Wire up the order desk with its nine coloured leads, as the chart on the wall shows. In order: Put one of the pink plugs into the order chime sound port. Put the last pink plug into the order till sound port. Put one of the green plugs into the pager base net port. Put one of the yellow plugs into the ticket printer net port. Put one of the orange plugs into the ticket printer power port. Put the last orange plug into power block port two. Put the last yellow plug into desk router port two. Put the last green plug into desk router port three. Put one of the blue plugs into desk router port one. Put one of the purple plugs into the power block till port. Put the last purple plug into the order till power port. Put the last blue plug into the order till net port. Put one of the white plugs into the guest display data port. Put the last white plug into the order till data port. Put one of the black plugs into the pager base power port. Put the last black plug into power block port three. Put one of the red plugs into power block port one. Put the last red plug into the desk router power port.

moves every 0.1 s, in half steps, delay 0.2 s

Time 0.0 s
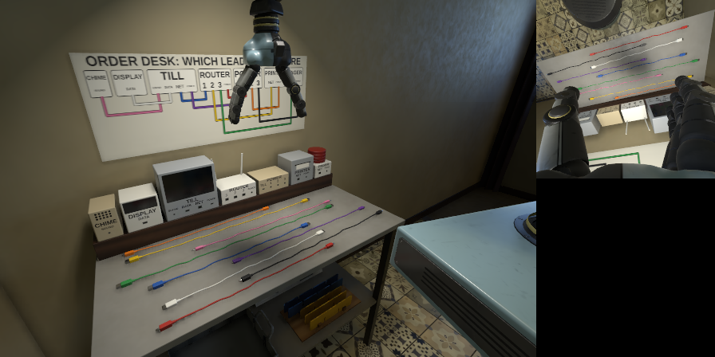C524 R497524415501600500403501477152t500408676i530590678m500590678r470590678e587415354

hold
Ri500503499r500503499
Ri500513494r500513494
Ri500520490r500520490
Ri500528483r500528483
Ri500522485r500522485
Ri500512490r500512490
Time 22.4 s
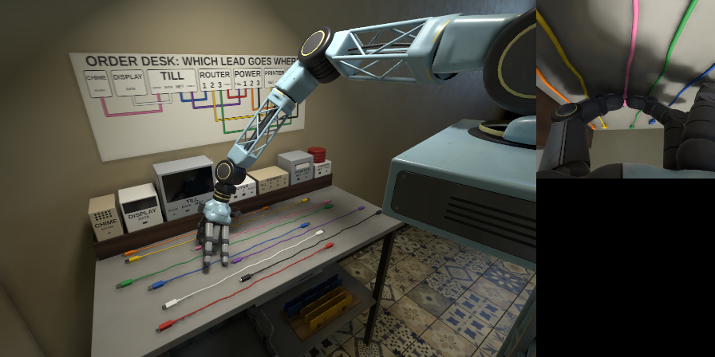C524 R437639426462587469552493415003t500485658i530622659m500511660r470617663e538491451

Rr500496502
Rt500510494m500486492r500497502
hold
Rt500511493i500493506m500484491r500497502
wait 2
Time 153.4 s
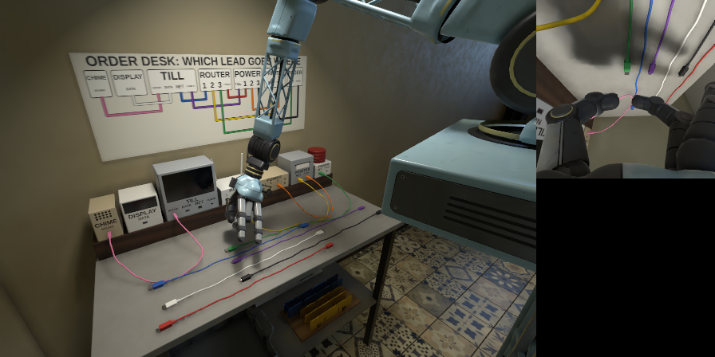C524 R465618425460587472549494413018t500478658i530625657m500520660r470625657e524446428

hold
hold
hold
hold
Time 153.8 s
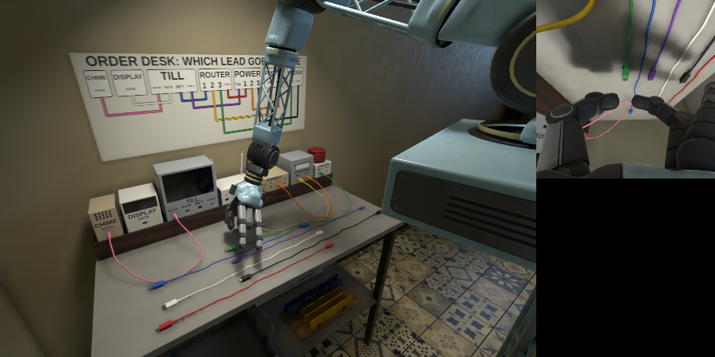C524 R465622424461587471550494413018t500478658i530625657m500520660r470625657e522451430

R500514500
R500530500
R501542498502498501500
R503544499
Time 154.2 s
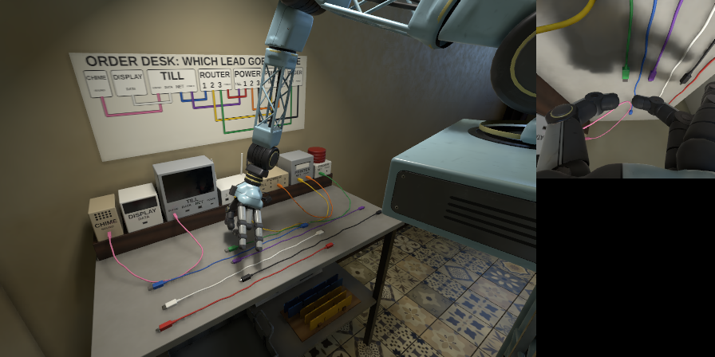C524 R465624424461587471550494413018t500478658i530625657m500520660r470625657e522452430

R503542499500498500500
R500542500
R501538498e505540519
R500530500e511532520
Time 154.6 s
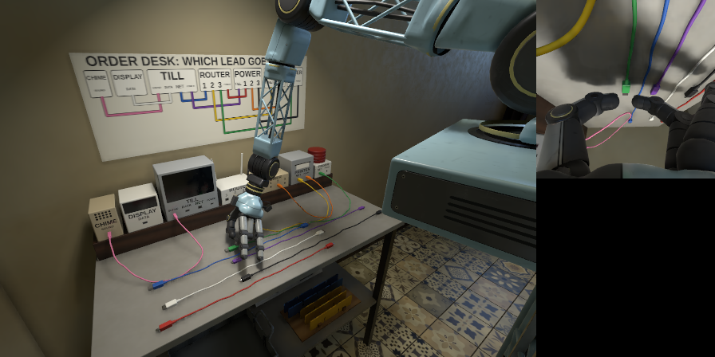C524 R466633424461587471551494414018t500478658i530625657m500520660r470625657e521460433

R502520501e506524513
R500514500e501514505
Re501508503
R500502500
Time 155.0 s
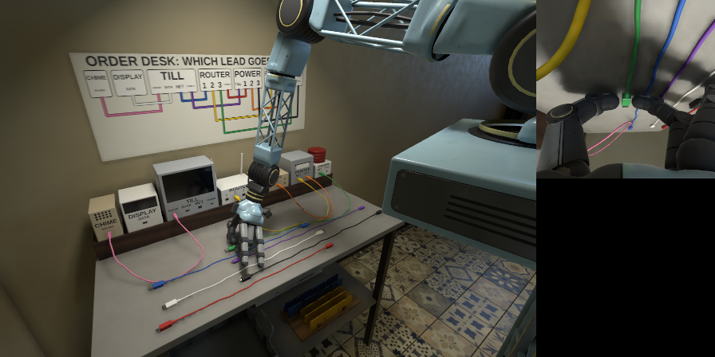C524 R466639424461587471551494414018t500478658i530625657m500520660r470625657e522467436

hold
Rt500499500i500499501
hold
Rt500501500m500498500
R501498498501498503500t500504501m500495500
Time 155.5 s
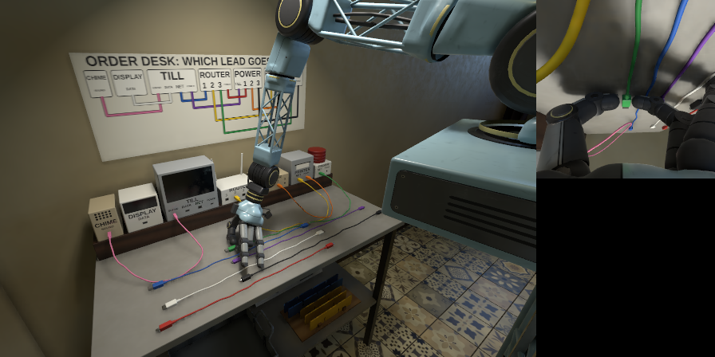C524 R466640424461587471551494414018t500478658i530625656m500520660r470625657e521468436

R501496498m500495500
R503498499t500504500m500495500
Rt500500499m500499500
Rt500506496i500496503m500489494r500498502
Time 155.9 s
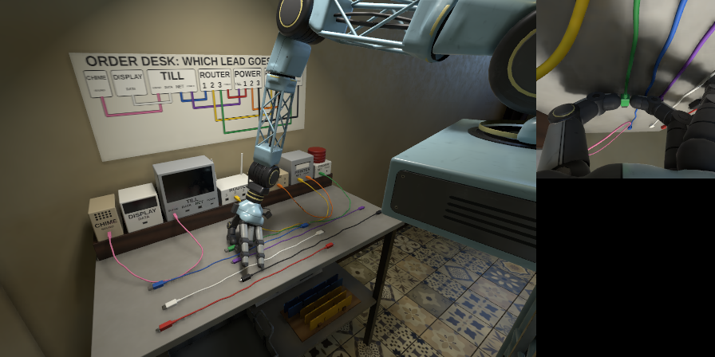C524 R466639424461587470552494415012t500481658i530625657m500516661r470625657e522468437

Rt500512492i500493506m500479486r500494505
Rt500517489i500493506m500473481r500492507
Rt500516490i500493506m500475483r500492506
Rt500517490i500492506m500474483r500492506
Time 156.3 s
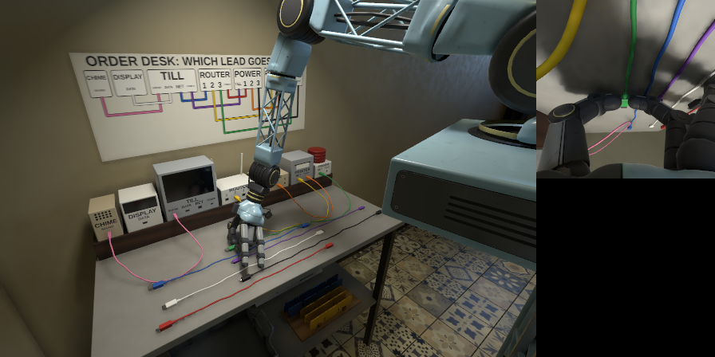C524 R466639424461587470552494415008t500482657i530623658m500513659r470621660e522468437

Rr500492506
Ri500492506r500492505
Rr500492505
Ri500492506r500493504
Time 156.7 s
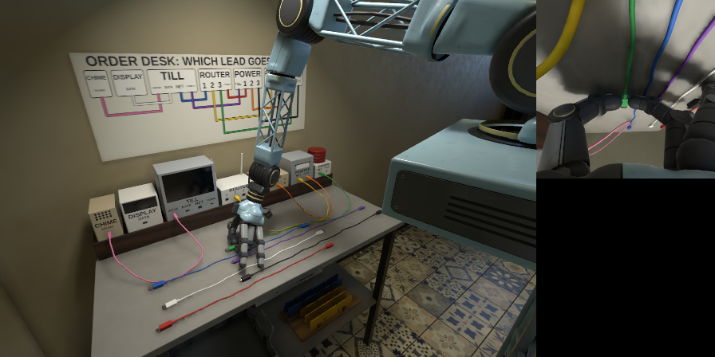C524 R466639424461587470552493415008t500482657i530621659m500514659r470612667e522467436

Rr500492504
Ri500505495r500511493
Ri500509491r500516489
Ri500510491r500516489
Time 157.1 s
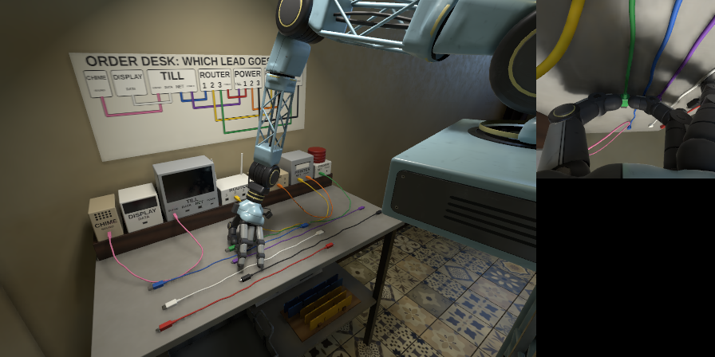C524 R466639424461587470552493415008t500482657i530621660m500514659r470603673e521467436

Ri500505495r500508494
R500498500i500500501r500506495
Ri500496504r500506495
Rr500506494
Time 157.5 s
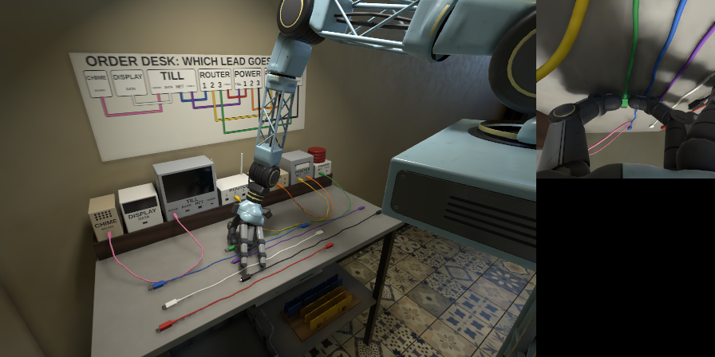C524 R466639424461587470552494415008t500482657i530630652m500514659r470619662e522468437

hold
hold
hold
R502476501
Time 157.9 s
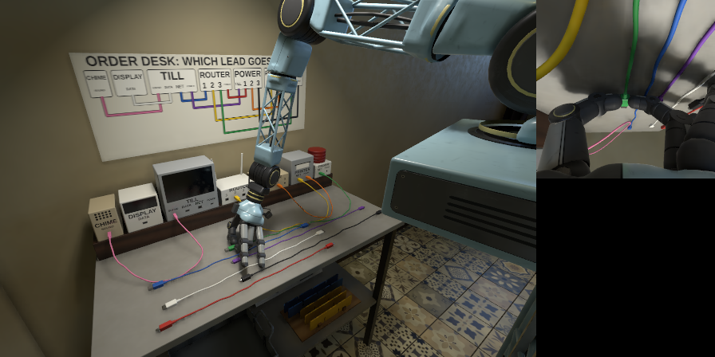C524 R466639424460587471552495415008t500482657i530627655m500514659r470622659e523468437

R501452503500502500500
R504438505500514500500
R508440507500526500500
R509450512500530500500
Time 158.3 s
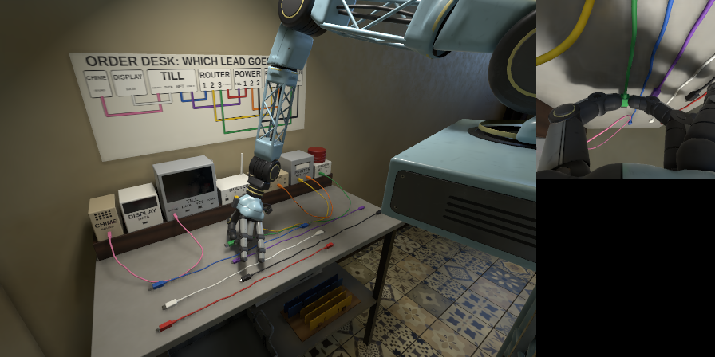C524 R466633424460587471550495414008t500482657i530627655m500514659r470622660e523463436

R509460512500530500500e541466512
R511468509500528500500e509464489
R512470511501530498500e482456467
R513474514501532498500e472460461
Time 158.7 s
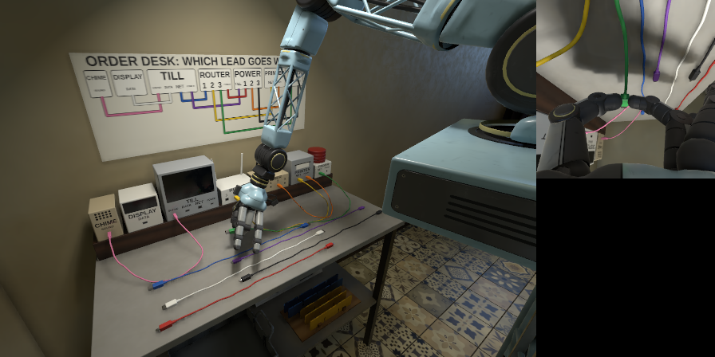C524 R468623427455587481530495405008t500482657i530627655m500514659r470622660e533453439

R514476520502534501500
R517478523502534501500
R518480522501536498500
R517484523501536498500
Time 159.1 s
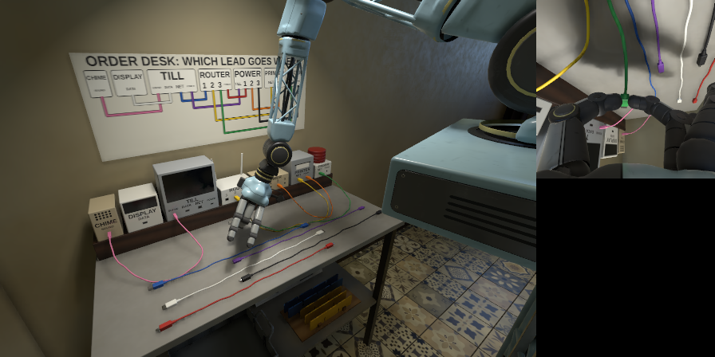C524 R471617430452587493506495400008t500482657i530627655m500514659r470622660e529445432

R519488523503536499500
R520492525503534499500
R518494524503536499500
R518496524501536498500
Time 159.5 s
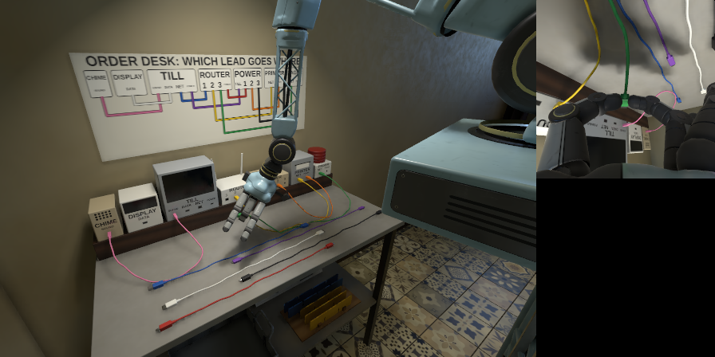C524 R475614435452588506480496402008t500482657i530627655m500514659r470622660e523440424

R518496524501536498500
R519498527501536498500
R517500531503536499500
R514500531503536499500
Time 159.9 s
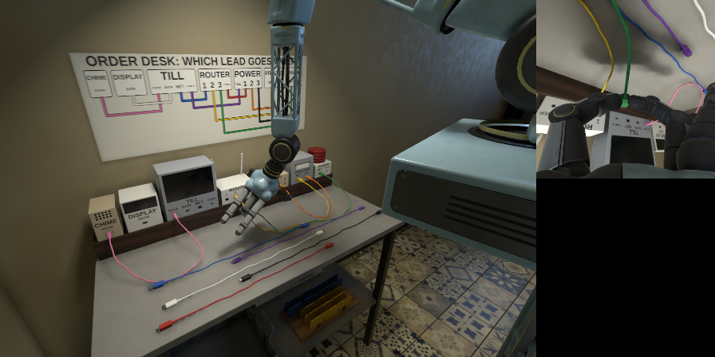C524 R479613441456588518455496411008t500482657i530627655m500514659r470622660e518438418

R513502533501536498500
R511504536501536498500
R508506542501536498500
R502510545501534498500
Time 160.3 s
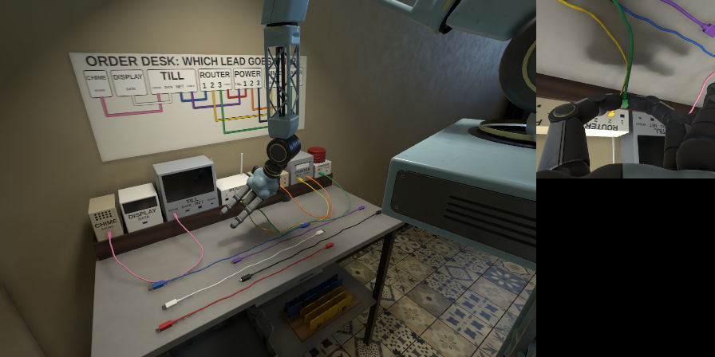C524 R482613449463588529433496426008t500482657i530627655m500514659r470622660e513438413

R495514550501528498500
R489518551501520498500
R486518545500512500500
R488514532
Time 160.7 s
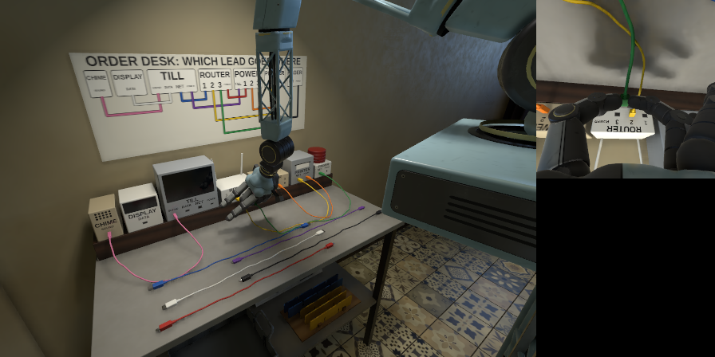C524 R482616459471588537418497443008t500482657i530627655m500514659r470621660e508441410

R493506517
hold
R500500500
hold
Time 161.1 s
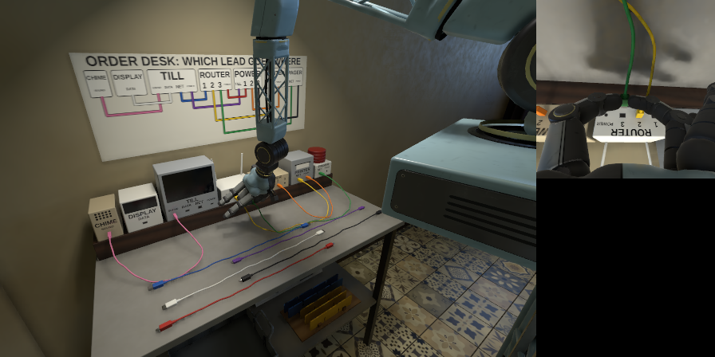C524 R480618465472588538416497446008t500482657i530627655m500514659r470621660e508445412

hold
R496498507
R490496517
R485494526503500499500e505502507
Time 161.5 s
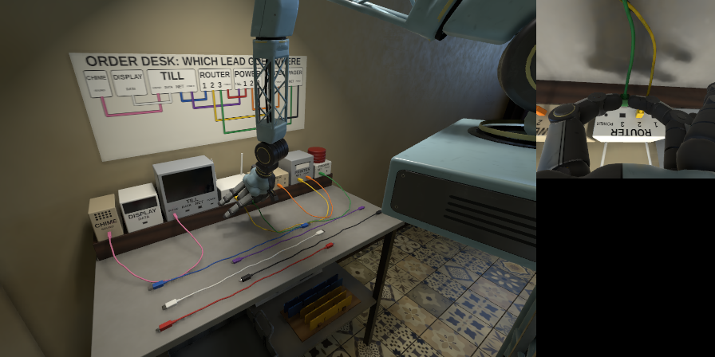C524 R480618465472588538416497446008t500482657i530627655m500514659r470621660e507445412

R484494528e507502508
R488496525e505504507
R488498521e503504506
R492498514e501502503
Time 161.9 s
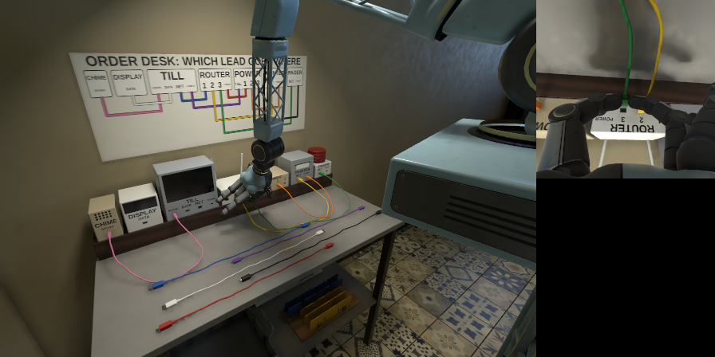C524 R477617470473588539416498446008t500482657i530627655m500514659r470621660e508445414

R494498510e501502503
R495498509e502502504
R496500507e502502504
R496502507e501504503
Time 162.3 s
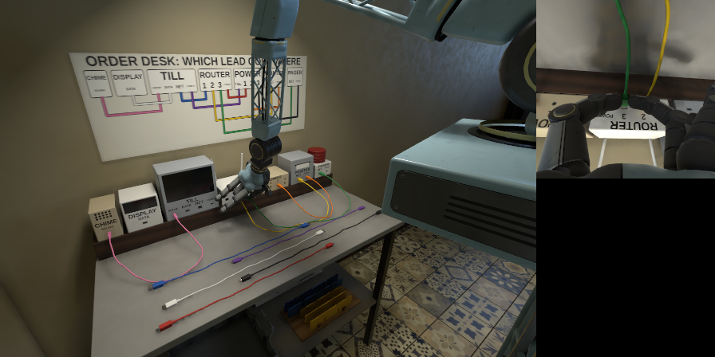C524 R475617473473588539416498446008t500482657i530627655m500514659r470621660e509446414

R496500507e501502503
R497500505e501502503
Re502500501
hold
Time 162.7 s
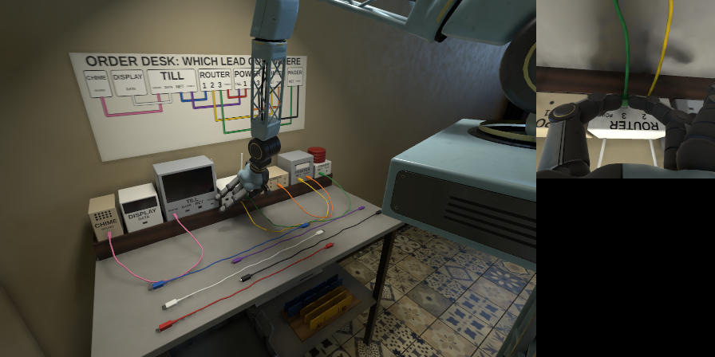C524 R475617474473588539416498446008t500483657i530627655m500514659r470621660e509447415

hold
R491498516
R484498528
R486498524
